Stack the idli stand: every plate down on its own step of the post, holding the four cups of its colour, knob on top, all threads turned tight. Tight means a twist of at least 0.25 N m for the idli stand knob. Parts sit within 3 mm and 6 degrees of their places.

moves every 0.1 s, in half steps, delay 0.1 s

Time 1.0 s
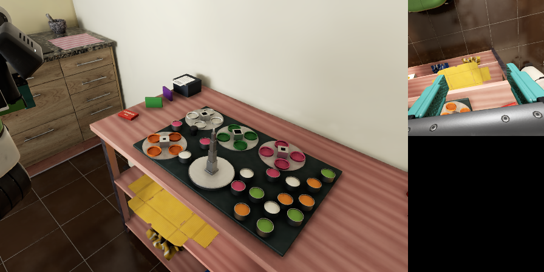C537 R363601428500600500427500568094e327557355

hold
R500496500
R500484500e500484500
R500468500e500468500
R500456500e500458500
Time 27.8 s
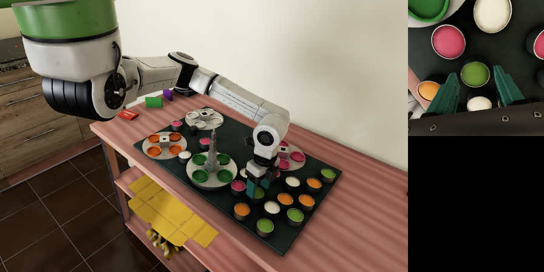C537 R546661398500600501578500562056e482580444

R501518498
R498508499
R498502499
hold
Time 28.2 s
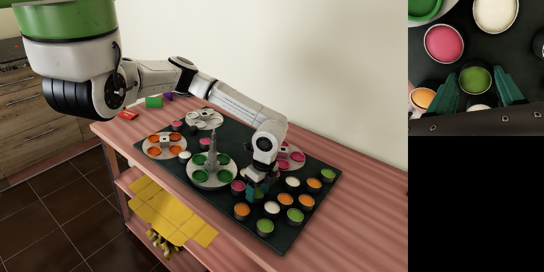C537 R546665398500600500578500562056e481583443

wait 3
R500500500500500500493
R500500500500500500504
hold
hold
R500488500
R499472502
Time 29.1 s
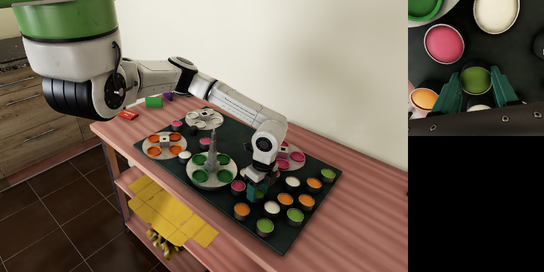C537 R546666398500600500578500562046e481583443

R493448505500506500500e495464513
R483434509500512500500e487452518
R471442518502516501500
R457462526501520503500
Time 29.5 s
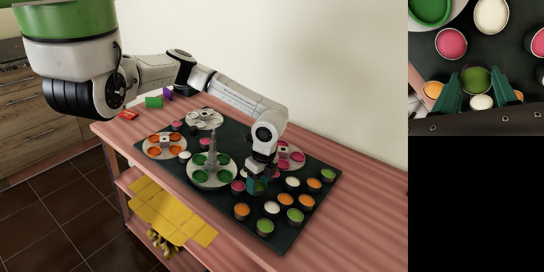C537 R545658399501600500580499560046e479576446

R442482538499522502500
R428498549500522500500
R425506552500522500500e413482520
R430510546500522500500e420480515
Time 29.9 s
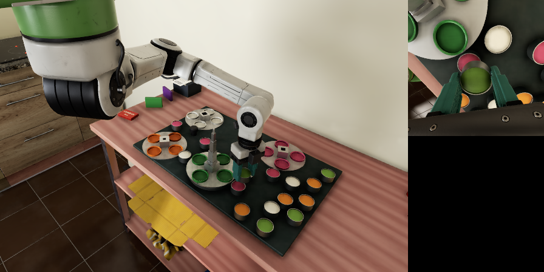C537 R535651405500600500588500548046e466571451

R446510534500518500500
R467506522500514500500
R485502510
hold
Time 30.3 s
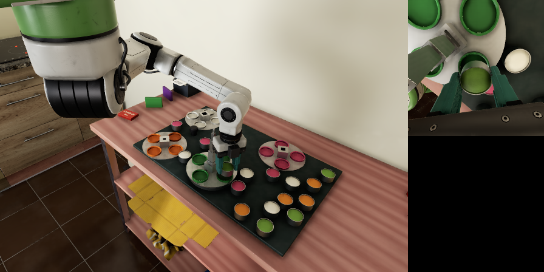C537 R521653415500600500594499533046e453568453

hold
hold
R500510500
R501522498499500502500
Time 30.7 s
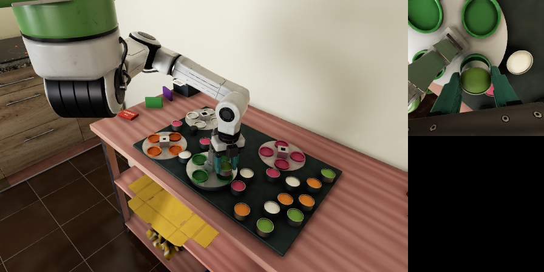C537 R521653415500600500595500533046e452568453

R499524497
R500520500
R500512500
R501508498498500499510
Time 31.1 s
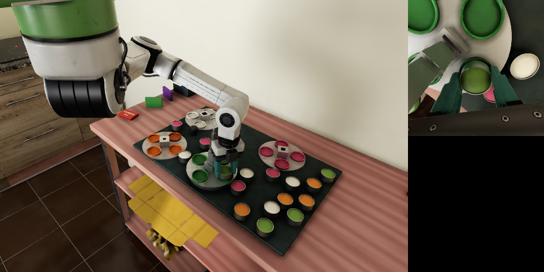C537 R521658415499600500595501533046e453571452

hold
hold
hold
hold
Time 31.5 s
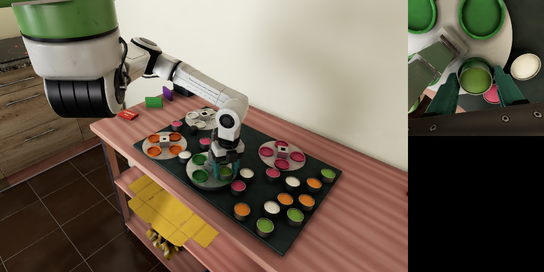C537 R521659415500600499595500533056e453572452

hold
R500486500
R504472498
R520466486500496500500
R542468471502490501500
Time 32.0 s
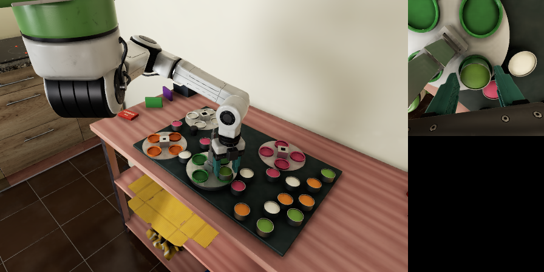C537 R521655414500600499594500533056e453570452

R562476455502482501500e578500492
R578482443500478500500e594506484
R585486440501478498500e599514476
R586490438501478498500e597514470
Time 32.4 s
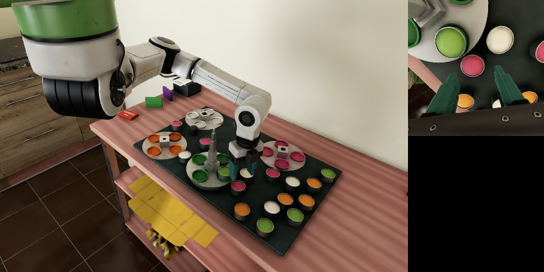C537 R536651404500600500589500545056e467570451

R586496438500476500500e597516463
R586502438500476500500e596516456
R583510439500478500500e590520450
R582516441501478498500e583522446
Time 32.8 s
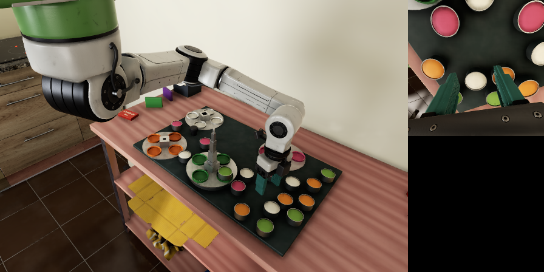C537 R554650391500600500580500560056e488574443

R577526445501478498500e577524442
R570534450501478498500e567524444
R550530464501482498500
R531522478500486500500
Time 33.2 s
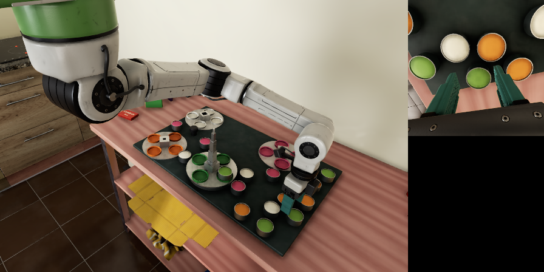C537 R568655381499600500571500571056e505579431

R514510492
hold
R500498500499500497500
hold
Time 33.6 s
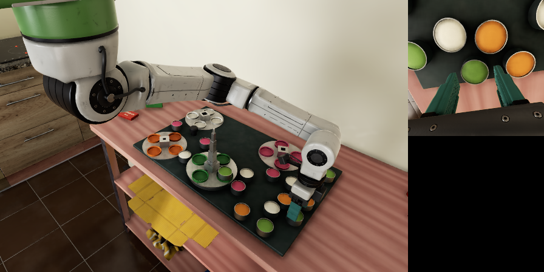C537 R572658378499600500566500575056e509581427

hold
R498514499
R499528497
R499534497
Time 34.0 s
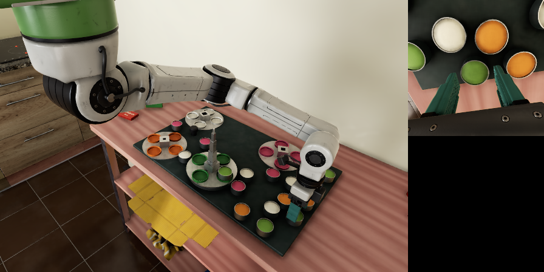C537 R572659378500600500566500575056e508581427

R500530500500500500486
R500520500
R498508499
hold
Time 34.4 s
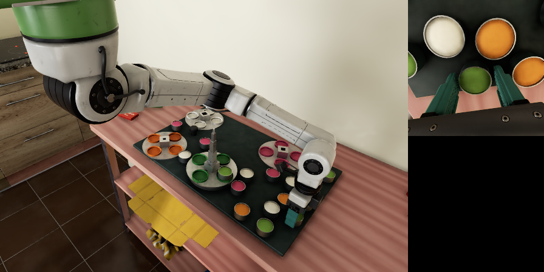C537 R572666378500600500566500575055e508585425

hold
hold
R500500500500500500494
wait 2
R504484498
R504468498
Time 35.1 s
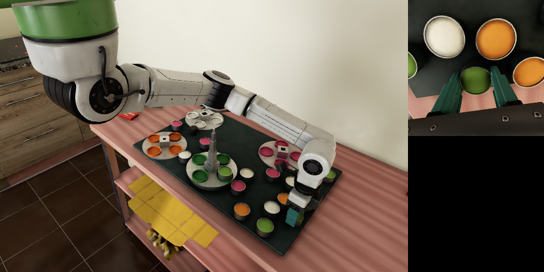C537 R572666378500600500566500575046e508585425

R492448509500492500500e497468517
R477438528500484500500
R457438551500474500500
R439448567500468500500
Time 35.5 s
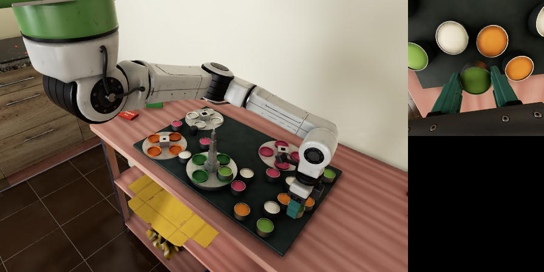C537 R571656380500600500562500579046e506580429

R430460575500466500500e417478561
R428466579499466502500e413476556
R427470580501466503500
R425474579501466503500
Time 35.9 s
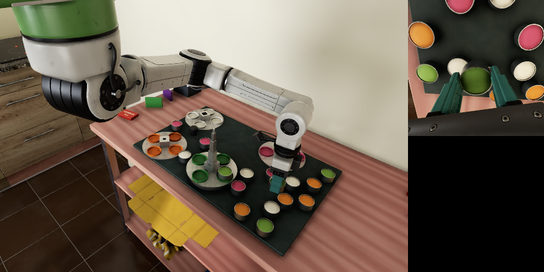C537 R559648393501600500543499590046e489575442

R425474579500464500500
R427474580500464500500e400484531
R427478580500466500500e401478524
R425486579500466500500e402486515
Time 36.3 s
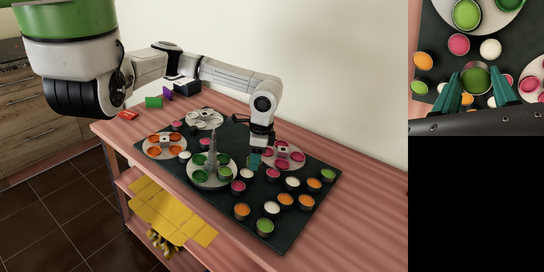C537 R541641413500600500515500599046e468572450

R425500579500466500500e401496508
R430518575499466502500e409504501
R444544562499466502500
R459562544502466501500
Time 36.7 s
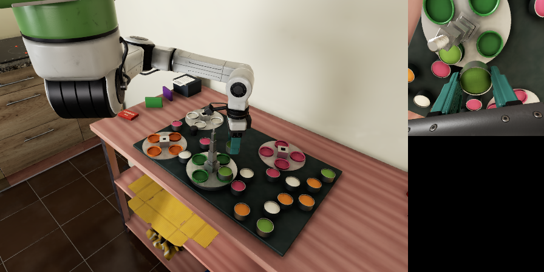C537 R525641430500600500490500599046e446571452

R477558524502472501500
R491542511501480498500
R499522502501488498500
hold
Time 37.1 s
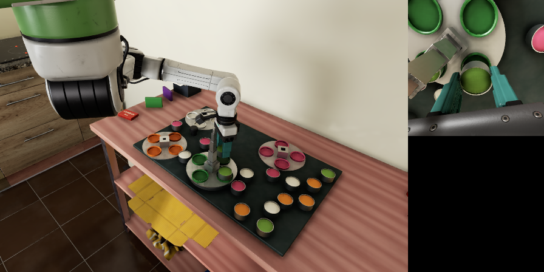C537 R519652436500600500471500596046e439578450

hold
hold
R501510498
R501520498499500502500
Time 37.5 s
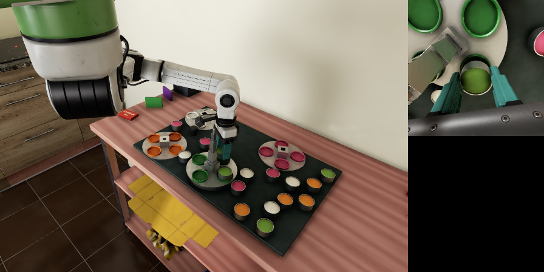C537 R519654436500600501467500595046e439579450

R500522500
R500518500
R500512500
R500508500500500500510
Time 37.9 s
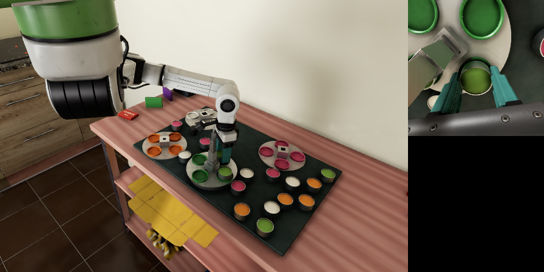C537 R519658436499600500467500595046e440581449

hold
hold
hold
hold
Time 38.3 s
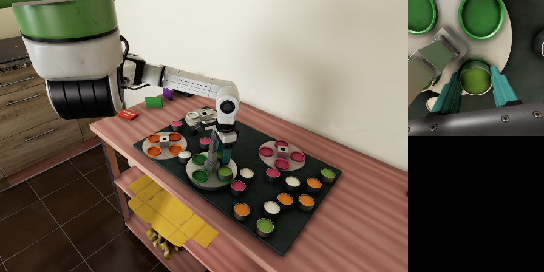C537 R519659436499600500467500595050e440582449

hold
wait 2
R503484502
R509466508e505478507
R529450519500498496500e517470510
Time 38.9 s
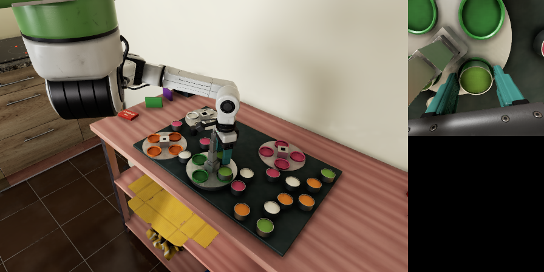C537 R520658436499600500467500595056e440581449

R550444529501496494500
R577464530502492492500
R599488529506488490500
R610506512507488488500e584508495
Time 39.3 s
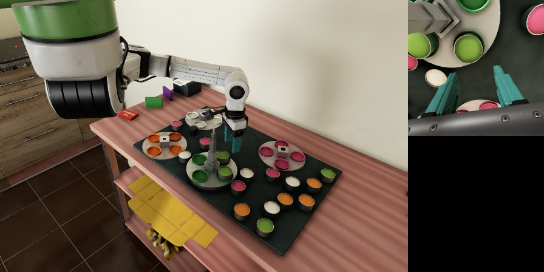C537 R530648441503600501464500593056e447576451

R613510495505488487500e592512488
R616514483505488487500e592512483
R615514476507488488500
R612514469507490488500
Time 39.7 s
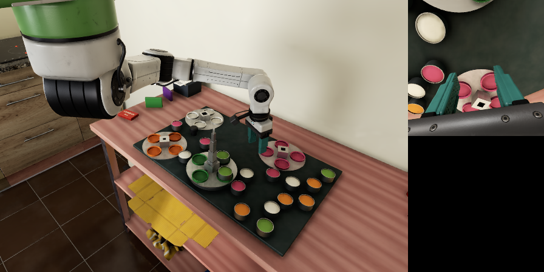C537 R554650442512599505456500590056e466579449

R611514466508490486500
R609514465508488486500e593506461
R610512464509488489500e593502454
R610512464509488489500e595502446
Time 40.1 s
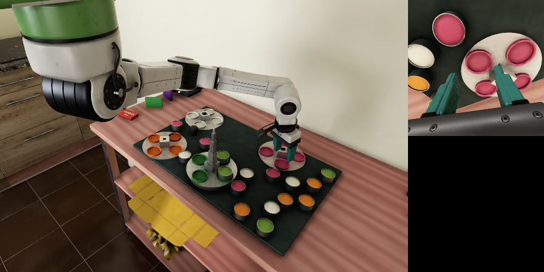C537 R577653435519597511449500586056e486581442

R610514464507488488500e593504438
R607512466510488487500e589502433
R598510468509490489500e584502428
R577508475508492491500e564500440
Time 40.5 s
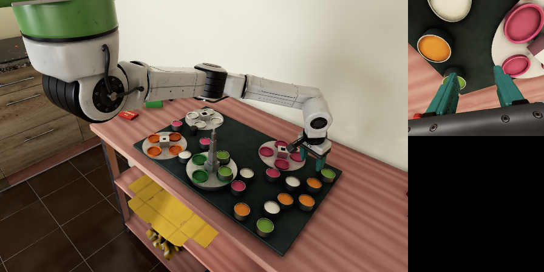C537 R598655428524595517442500582056e506581429

R550506485507492492500e540498458
R525502493
hold
hold
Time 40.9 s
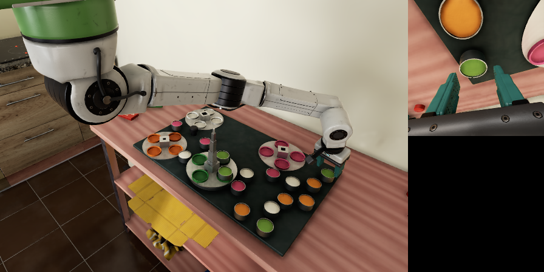C537 R612657424528593524437499578056e516581419

hold
R502514501
R503528502499502497500
R504534500
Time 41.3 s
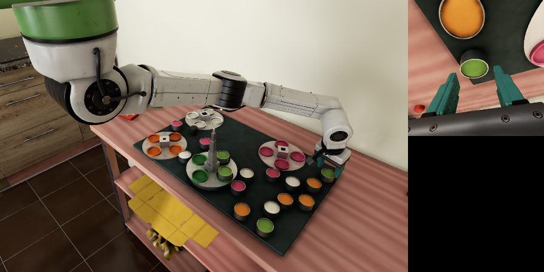C537 R613659424529593524437500578056e516582418

R503530502500500500486
R503518502
R502508501
hold
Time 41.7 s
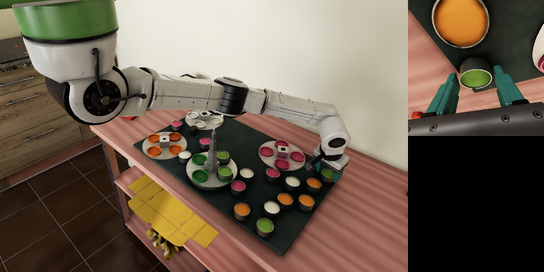C537 R614664424529593523438500578056e517585416

hold
R498500499
hold
hold
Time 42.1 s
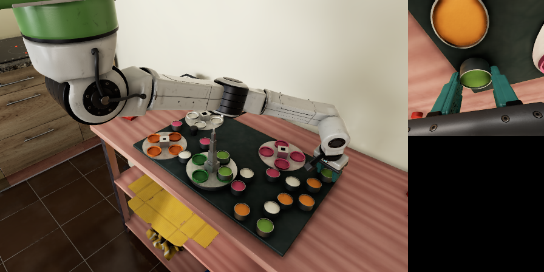C537 R614665424529593523438500578046e518585415

R500500500500500500494
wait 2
R498484499
R494466499
R471448495500496500500
R443442486500492500500e453470563
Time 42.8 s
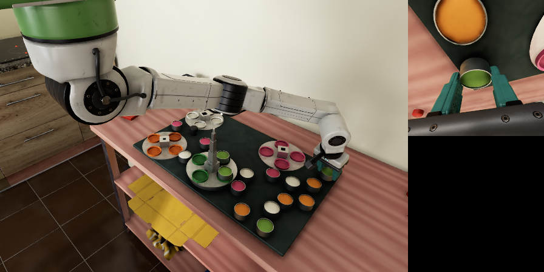C537 R613661424530593524438500578046e516584417

R418448483500486500500e439468571
R399460479499482502500
R391472477499480502500
R389476476499480502500
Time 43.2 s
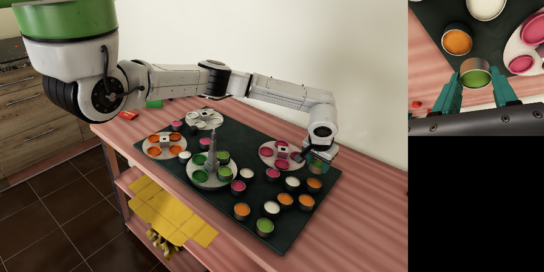C537 R600652421528592526432500573046e504579431

R389482476499482502500e434494543
R387484477501482503500e438494536
R387484477501480503500e441498531
R388484475500480500500e441500526
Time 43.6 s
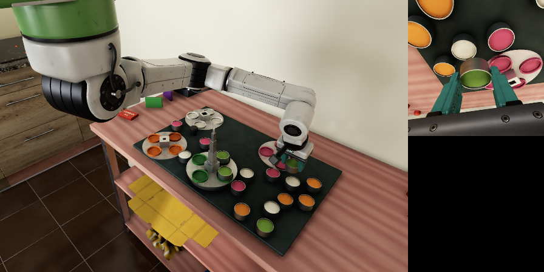C537 R574647416524592530422500562046e490578441

R388486475500480500500e441502524
R388486475499480502500e443504520
R386488479499480502500e442504518
R385490483499480502500
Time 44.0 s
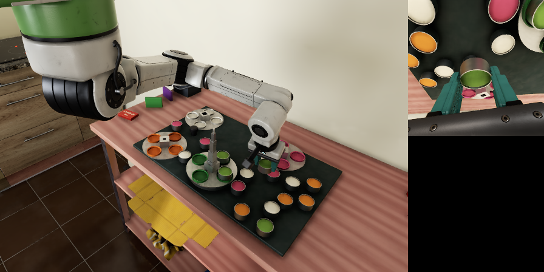C537 R550643411520592533414500550046e477578446

R385492488499482502500
R385498492499482502500
R387506505502480501500e416506510
R390518516502480501500e406502507
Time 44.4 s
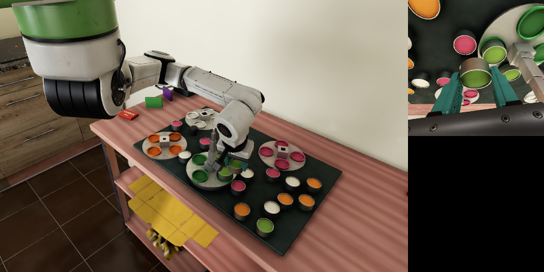C537 R526642408515593535408501538046e462580449

R397530524499480502500e396504501
R411540528499482502500e402506495
R440540521500484500500e433508492
R469532510500488500500e465512492
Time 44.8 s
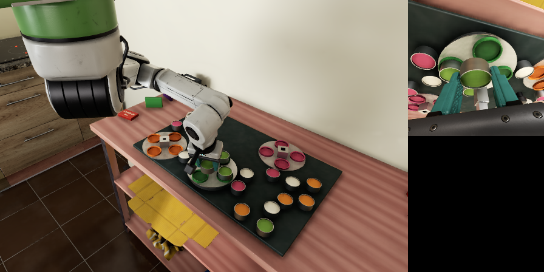C537 R504648413509593537403500525046e441581450

R489518503
hold
hold
hold
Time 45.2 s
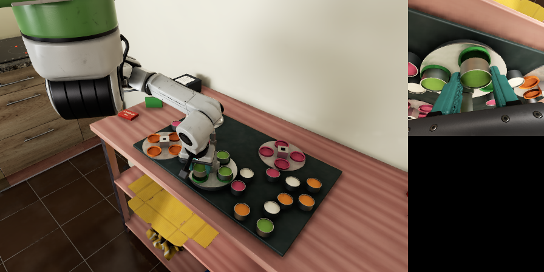C537 R500653414507593537402500520046e436583448

R500510500
R499520502
R500522500
R501518498
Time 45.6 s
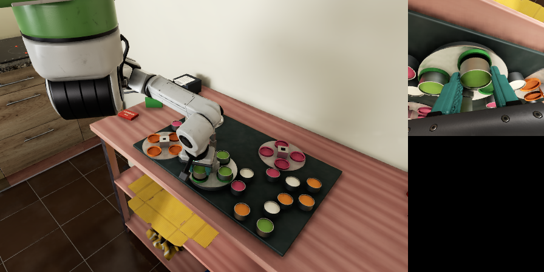C537 R500655414507593537402500519046e436584448

R500512500
R500506500500500500510
R500502500
hold
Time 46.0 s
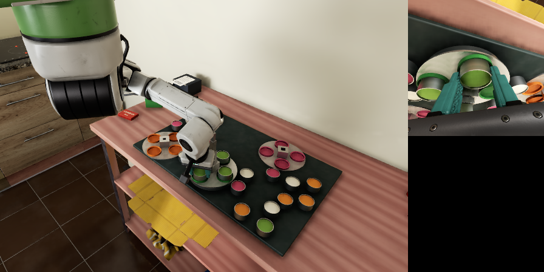C537 R500658414507593537402500520046e435585447

hold
hold
hold
hold
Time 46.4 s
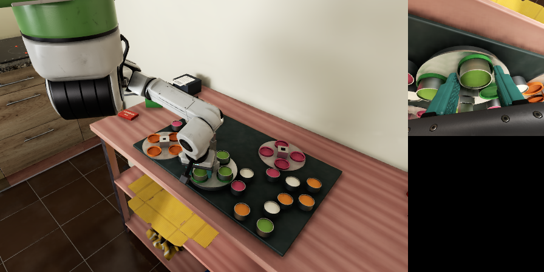C537 R500658414507593537402500520056e436585447

hold
R500484500
R502464497
R511446488495496502500e517482510
R524436474487494502500e538480510
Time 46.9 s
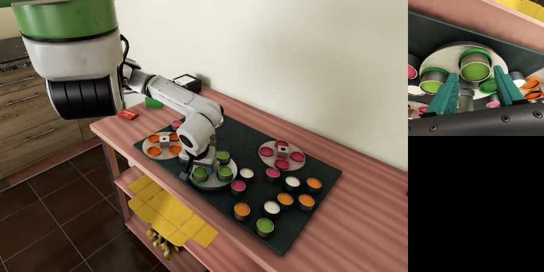C537 R500653414507593537402500519056e436584448

R545446454482492504500e573480514
R563466437477490503500e597498504
R576486426476488502500e601528488
R580500419476488502500e604528483
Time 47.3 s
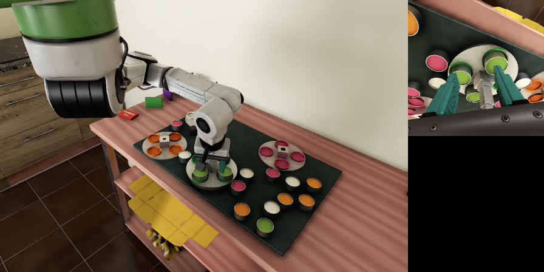C537 R511643403503597523401500512056e450581450

R581512417476488502500e604518479
R583518418476490502500e592526472
R582520420478492502500e584538462
R582522420484494500500e583538455
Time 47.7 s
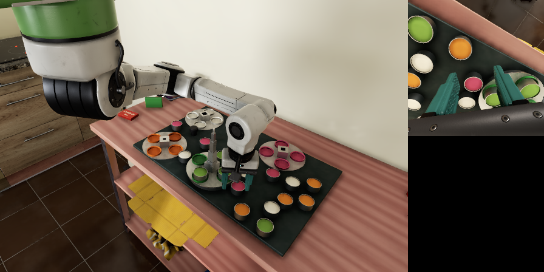C537 R528646386500600506400499504056e471587445

R580522424492496498500e589528449
R575520432497498498500e583518451
R556514449
R537508468
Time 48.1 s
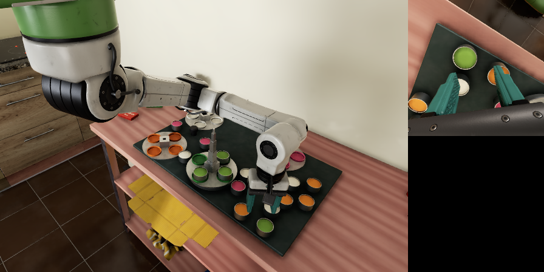C537 R543650372499600500400499502056e490593435

R518504485
hold
hold
hold
Re506482506
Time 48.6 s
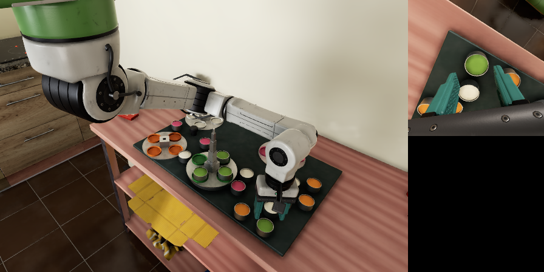C537 R548651367500600500400500502056e495594431

Re516456512
Re521440516
Re525434512
Re527430509
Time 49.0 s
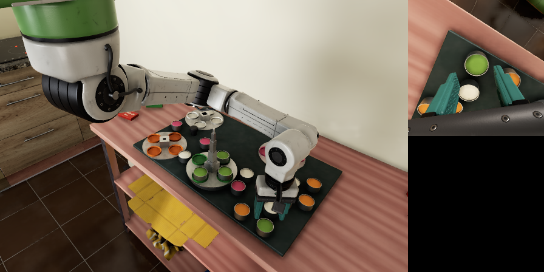C537 R548651368500600500400500502056e498586433

Re528430504
Re525434500
Re523440497
Re515458497
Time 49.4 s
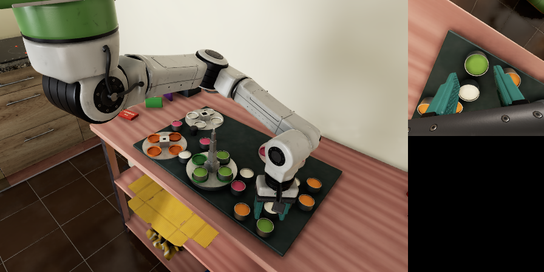C537 R548651368500600500400500502056e504572434

hold
hold
hold
hold
